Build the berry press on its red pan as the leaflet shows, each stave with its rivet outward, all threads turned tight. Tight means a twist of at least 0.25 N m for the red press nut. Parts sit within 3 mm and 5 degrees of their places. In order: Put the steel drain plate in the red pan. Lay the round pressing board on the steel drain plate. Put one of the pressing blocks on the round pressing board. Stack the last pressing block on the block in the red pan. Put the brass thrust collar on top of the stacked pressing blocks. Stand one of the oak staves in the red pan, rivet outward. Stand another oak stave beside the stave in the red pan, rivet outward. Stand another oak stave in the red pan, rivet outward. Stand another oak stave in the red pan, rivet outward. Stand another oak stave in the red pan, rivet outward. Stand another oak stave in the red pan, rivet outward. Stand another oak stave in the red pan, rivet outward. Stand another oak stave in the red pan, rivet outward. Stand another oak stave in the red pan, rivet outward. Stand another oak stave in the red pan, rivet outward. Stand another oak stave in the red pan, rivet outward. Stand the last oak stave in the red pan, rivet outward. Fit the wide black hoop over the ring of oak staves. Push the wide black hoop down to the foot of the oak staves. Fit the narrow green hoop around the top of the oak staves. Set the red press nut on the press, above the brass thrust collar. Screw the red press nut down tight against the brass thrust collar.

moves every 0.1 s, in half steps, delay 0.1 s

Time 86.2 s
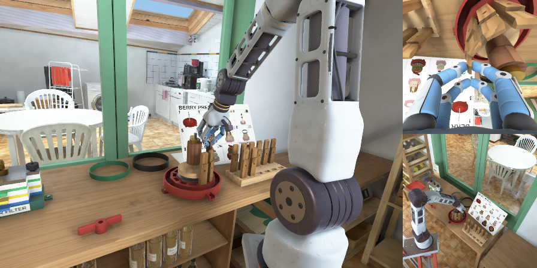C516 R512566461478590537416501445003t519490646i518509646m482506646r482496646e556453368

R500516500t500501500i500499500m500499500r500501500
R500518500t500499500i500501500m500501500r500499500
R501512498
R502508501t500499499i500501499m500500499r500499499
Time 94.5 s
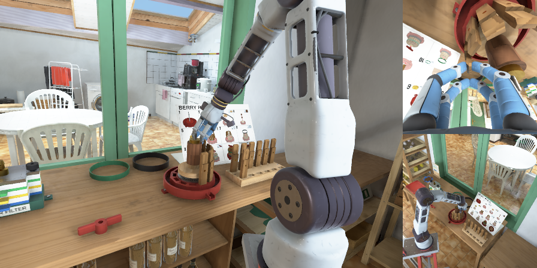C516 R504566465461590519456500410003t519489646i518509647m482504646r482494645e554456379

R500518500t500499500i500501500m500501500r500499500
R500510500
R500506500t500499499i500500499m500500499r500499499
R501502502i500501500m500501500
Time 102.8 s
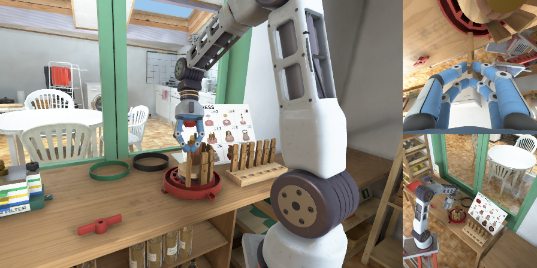C516 R491561422513591460595500531003t519491647i518510647m482504646r482493646e537460383

R408500588499428502500
R435500610499428502500
R461500620500428500500
R497500626500430500500
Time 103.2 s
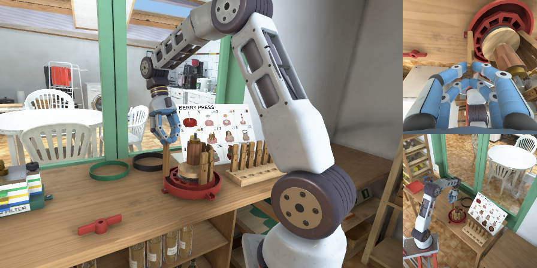C516 R477561443531591471568501574003t519491647i518510647m482504646r482493646e520472397

R522500625500432500500
R552500615500432500500
R574502598502432501500
R597500561502436501500
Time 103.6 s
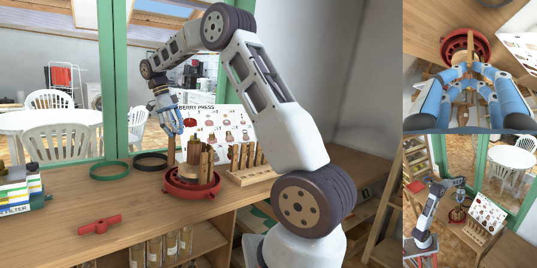C516 R486561466540591488526501597003t519491647i518510647m482504646r482493646e519477405

R602502528502442501500
R582502499502460501500
R551502488500478500500
R524502488500490500500
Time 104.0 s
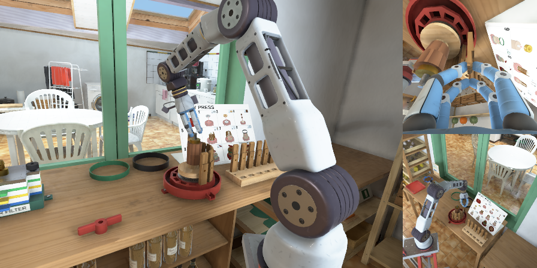C516 R501562470542591501497501600003t519491647i518510647m482504646r482493646e527470400

R512500493
hold
hold
hold
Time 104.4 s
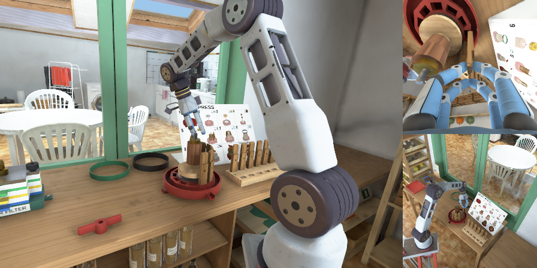C516 R503562468542591502495500600003t519491647i518510647m482504646r482493646e529468398

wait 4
R503498488
R506500479
R504504480
R500512492
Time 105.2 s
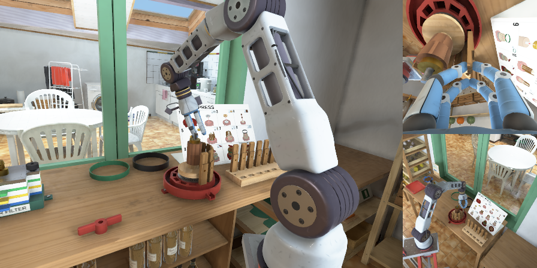C516 R504563465542591502495500600003t519491647i518510647m482504646r482493646e530467396

R501516498
R500522500
R500518500
hold
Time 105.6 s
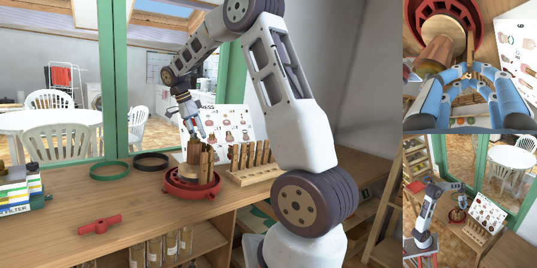C516 R504566465542591502495500600003t519491647i518510647m482504646r482493646e529468397

R500502500
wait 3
R500508500t500506498i500490496m500491496r500509497
R500518500t500501500i500499500m500499500r500501500
R500518500t500499500i500501500m500501500r500499500
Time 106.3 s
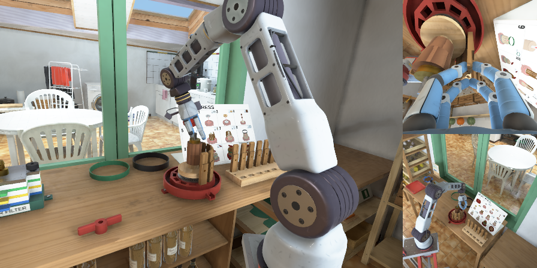C516 R504568465542591502495500600004t519490647i518511647m482504646r482493646e529468397

R500512500
R499506502t500499499i500500499m500500499r500499499
Ri500501499m500500499
Rt500495499i500505499m500504499r500494500
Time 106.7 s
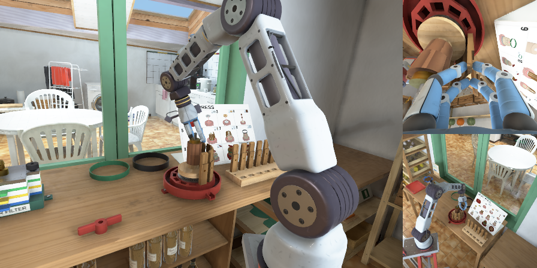C516 R504570466542591502495500600007t519488647i518512647m482506647r482492645e528469398

R502498501t500493500i500507500m500510500r500489501
R504482501500498500500i500505500r500488501
R513468506t500495500i500501500r500488502
R543460519502492501500t500499500i500499500m500503500r500494501
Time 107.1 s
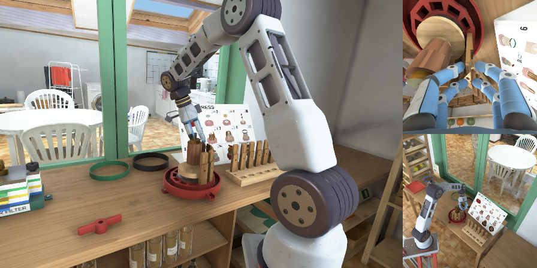C516 R504569466542591502494501600019t519483646i518518646m482514646r482486645e529468398

R575464534501488498500t500501500r500500501
R604468545501482498500t500502500m500501500r500503500
R619478551500480500500r500503500
R626480553500478500500
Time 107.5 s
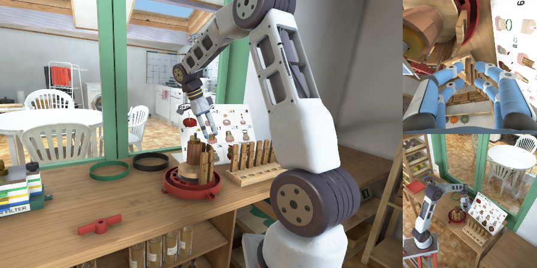C516 R520561473542591506484500599018t519483646i518517646m482517646r482482647e540464395

R626484555500478500500
R626490555501478498500
R628496554501478498500
R626506553501478498500
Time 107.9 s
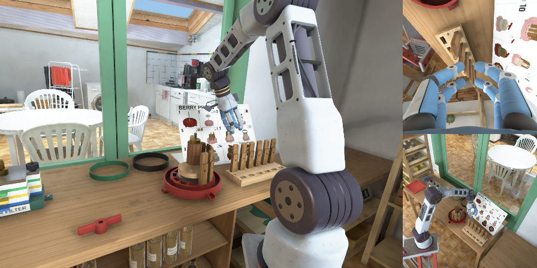C516 R546558485540591512470500595018t519483646i518517646m482517646r482483646e550462395

R626512553501480498500
R626518555500480500500
R626522555500480500500
R620524552502480499500
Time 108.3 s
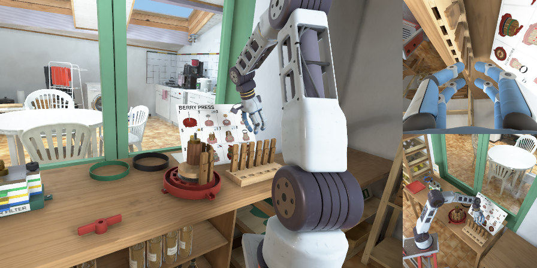C516 R572561496537591518456500590018t519483646i518517646m482517646r482483646e559464401

R607524548502482499500
R580528534501486498500
R550534523500492500500
R520536510
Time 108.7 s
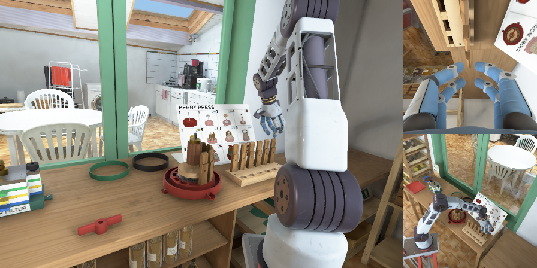C516 R592566505535591522446500584018t519483646i518517646m482517646r482483646e566467407

R507530504
R498522499
R500512500
hold
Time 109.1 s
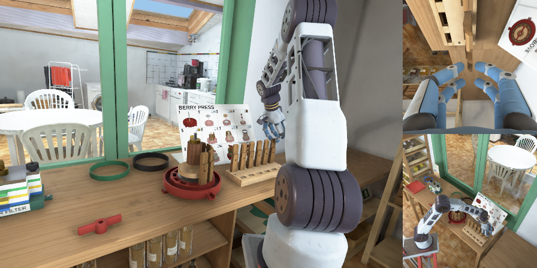C516 R593572506535591523445500584018t519483646i518517646m482517646r482483646e566468409

hold
hold
R498502499t500502500i500497500m500497500r500503500
Rt500504500i500496500m500495500r500505500
Rt500504500i500495500
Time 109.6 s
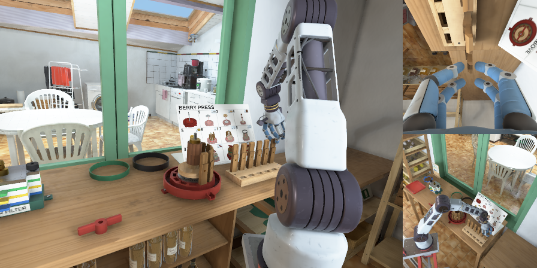C516 R593572506535591523446500584015t519484646i518516646m482516646r482484646e566469409

Rt500504500i500495500m500495500r500505500
Rt500504500i500495500m500495500r500505500
Rt500504500i500495500m500495500r500505500
Rt500499500i500500499m500495500r500505500
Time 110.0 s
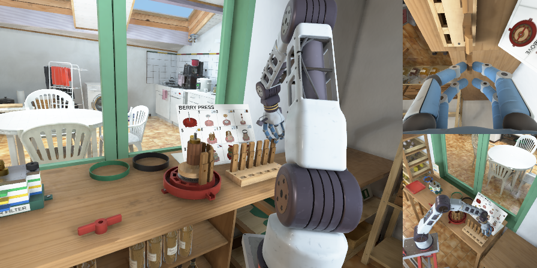C516 R593572506535591523446500584007t519488646i518511647m482510647r482489647e566469409

Rt500499500m500495500r500505500
Rt500504498i500494497m500496498r500504498
R502498501t500510496i500486495m500490494r500510494
R500484500t500514494i500481492m500484491r500516491
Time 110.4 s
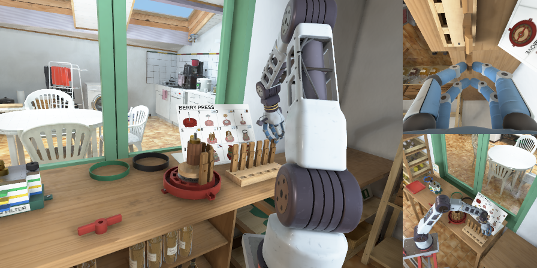C516 R593572506535591523446500584005t519489646i518510646m482506646r482493646e566469409

R499466502i500481492
R493448508500502500500
R486444519500506500500
R466460524500520500500
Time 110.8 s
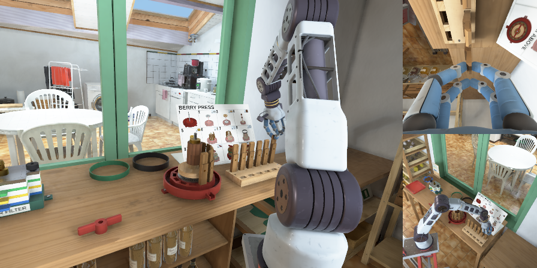C516 R593566506535591523446500584003t519489646i518509646m482505645r482494645e566467407

R446484520500536500500
R425500493500556500500
R416500461501572498500
R407500440501584498500
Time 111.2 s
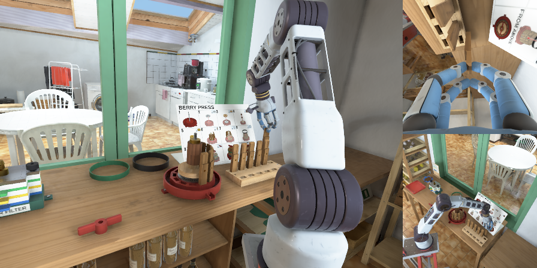C516 R581561507540591511474500596003t519489646i518509646m482505645r482494645e559470412

R403500432500590500500
R400500429500594500500
R400502429500594500500
R399502431499594502500
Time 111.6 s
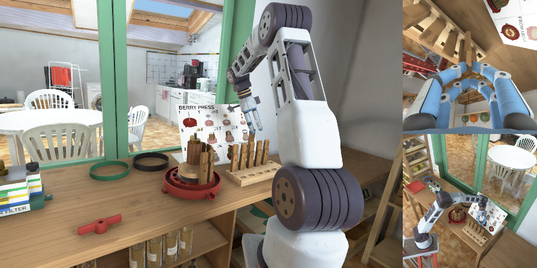C516 R561561493540590485535499594003t519489646i518509646m482505645r482494645e551473414

R400500434499594502500
R397500445499594502500
R391502458499594502500
R387502474499596502500
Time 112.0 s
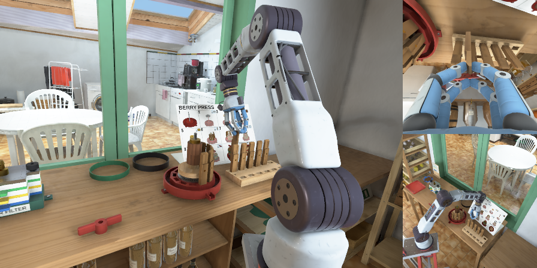C516 R543561481526591467580499560003t519489646i518509646m482505645r482494645e548474415

R382502484499596502500
R378500496499594502500
R376500497499594502500
R377502494501594502500
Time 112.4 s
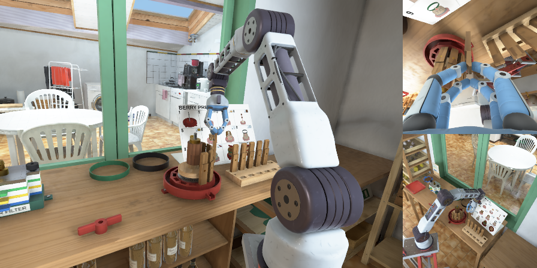C516 R518561476500591458600499498003t519489646i518509646m482505645r482494645e544476417

R385502481501594502500
R402502457501592502500
R422502438501584502500
R451500438501562502500
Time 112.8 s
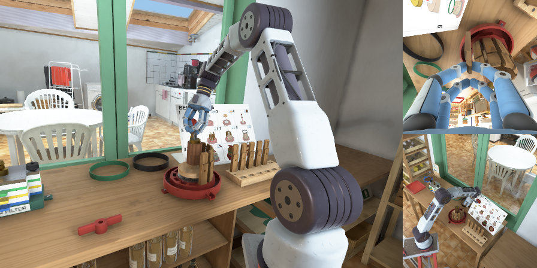C516 R492562470472591468574499433003t519489646i518509646m482505645r482494645e542469406

R475502457501536502500
R492502477502518501500
R497502489500508500500
R497500495
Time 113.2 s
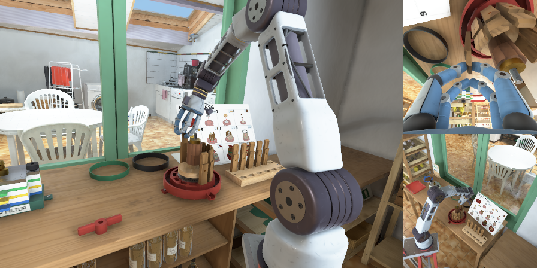C516 R487562463465591477555500417003t519489646i518509646m482505645r482494645e543465399

hold
hold
hold
hold
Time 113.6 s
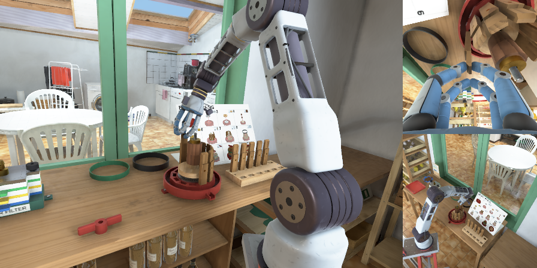C516 R487562462465591476555500416003t519489646i518509646m482505645r482494645e543465399

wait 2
R507498492502502501500
R512498487
R510500488
R503510497
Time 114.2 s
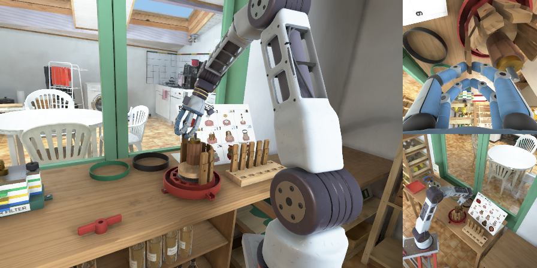C516 R488562461464591477554501416003t519489646i518509646m482505645r482494645e544464397

R501518498
R500522500
R500516500
R500508500
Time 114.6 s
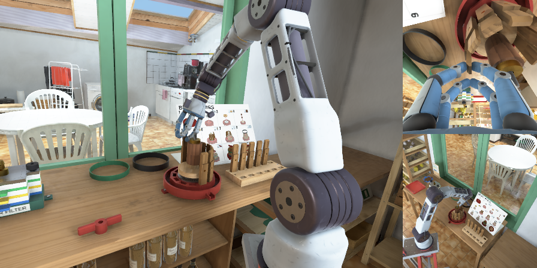C516 R488565461464591477554500416003t519489646i518509646m482505645r482494645e544464398

R500504500
Rt500512495i500481491
hold
hold
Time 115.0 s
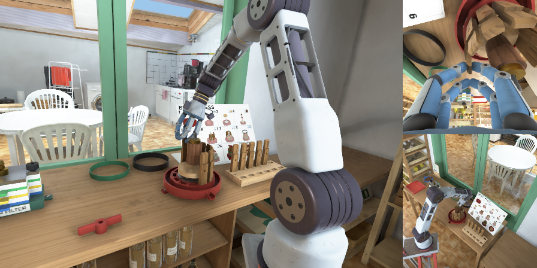C516 R488566461464591477554500416003t519489646i518509646m482505645r482494645e543464398

R500508500t500507498i500490496m500492497r500508497
R500518500t500501500i500501500m500499500r500501500
R500520500t500500499m500501500r500499500
R500512500t500500499
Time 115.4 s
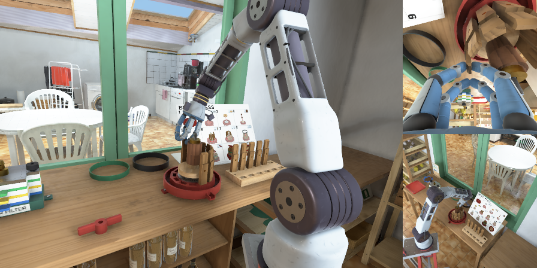C516 R488568461464591477554500416006t519488647i518510647m482506646r482493646e543465399

Rt500499499i500500499m500501499r500499499
R499502502t500499500i500501500
Rt500495500i500505500m500505500r500495500
R499498502t500494500i500507500m500508501r500492501
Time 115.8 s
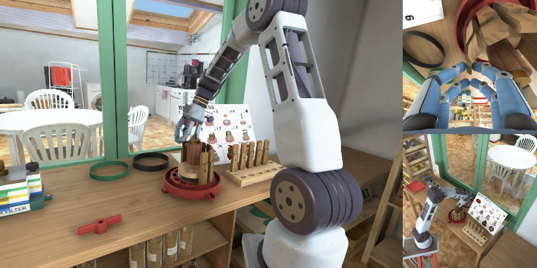C516 R488569461464591477554500416008t519487646i518511646m482508645r482492645e543465400

R500482500500490500500t500496500i500505500m500508501
R502460499500478500500t500499500r500495501
R512428501500452500500t500501500
R526402505500430500500
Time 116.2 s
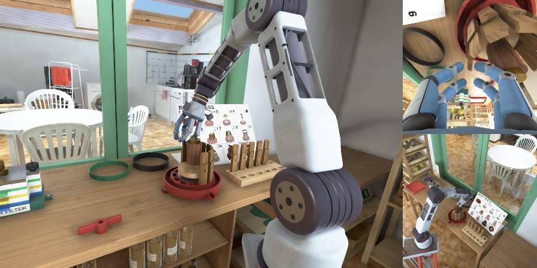C516 R489564461467591474563501422018t519482646i518517646m482516646r482484646e543465399

R546400515500414500500m500501500r500499500
R566412523498408499500
R586438533498404499500
R603456538498404499500
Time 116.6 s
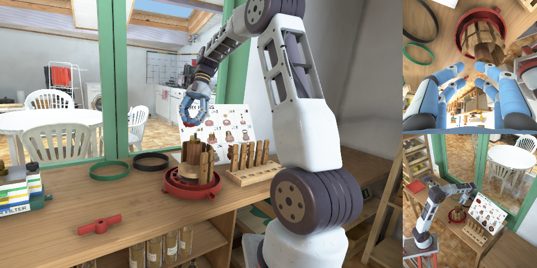C516 R500545464487591460596501471018t519483646i518517646m482517646r482483647e542468404

R615472542498404499500
R620482545499404498500
R622492546499404498500
R620504547501404498500
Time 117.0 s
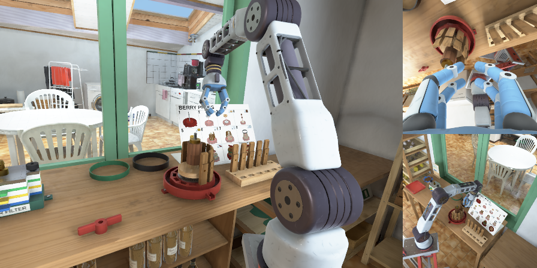C516 R523540472515591461593501537018t519483646i518517646m482517646r482483647e545470408

R618518547501404498500
R614532545501402498500
R611546547501402498500
R611556547500402500500
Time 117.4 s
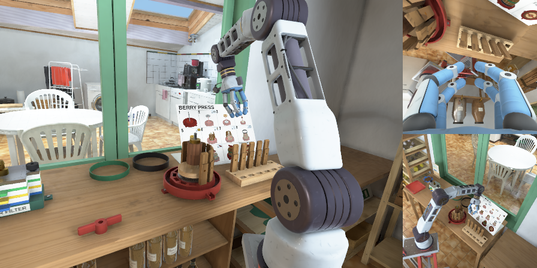C516 R547544482536591479550501587018t519483646i518517646m482517646r482483647e549467405

R611564549500404500500
R609566548500404500500
R605568547502406499500
R598564541502412499500
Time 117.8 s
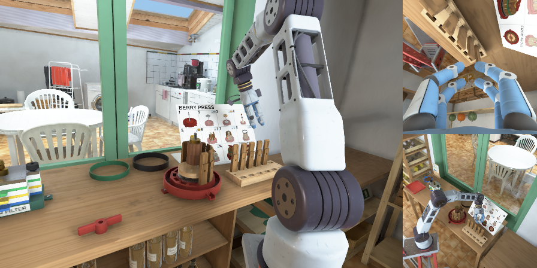C516 R567555491542591501494501600018t519483646i518517646m482517646r482483647e555465403

R575560530502432501500
R548554520500456500500
R524546511502478501500
R509536505
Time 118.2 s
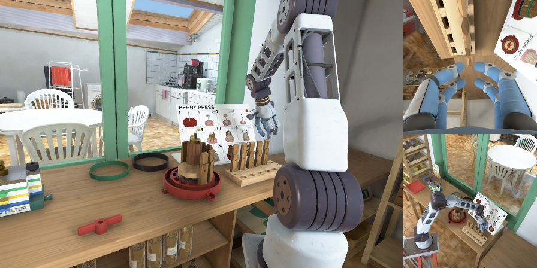C516 R583568499536591522446501584018t519483646i518517646m482517646r482483647e562465403

R500524500
R500512500
R500504500
hold
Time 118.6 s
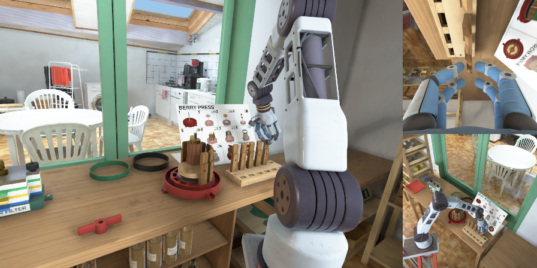C516 R584572499535591523445500584018t519483646i518517646m482517646r482483647e562466404

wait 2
Rt500503500i500497500m500497500r500503500
R500502500t500505500i500496500m500495500r500505500
Ri500496500
Rt500505500i500496500m500495500r500505500
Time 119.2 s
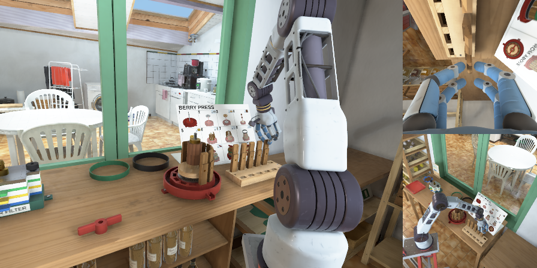C516 R584572499535591523445500584011t519486646i518514646m482514646r482486647e562466404

Rt500504500i500496500m500495500r500505500
Rt500505500i500495500m500495500r500505500
Rt500499500i500501500m500495500r500505500
Rm500495500r500505500
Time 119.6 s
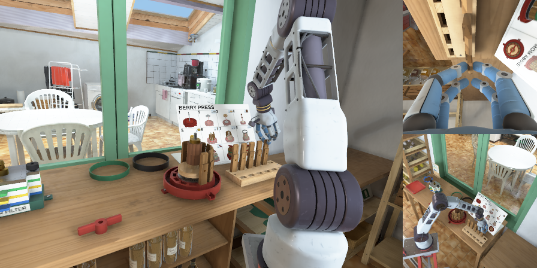C516 R584572499535591523445500584006t519490647i518512647m482508647r482492647e562466404

Rt500505498i500492497m500495498r500506498
R500498500t500511496i500485494m500489494r500512494
R500482500t500515494i500480491m500483490r500517490
R499464502m500484491
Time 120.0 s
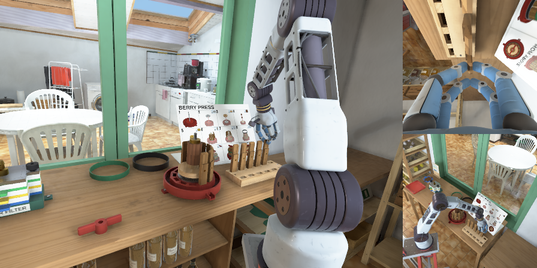C516 R584571499535591523445500584004t519491646i518511646m482506646r482495646e562465404

R493448508500502500500i500481491
R484444518500508500500
R462462522500520500500
R441486516500536500500
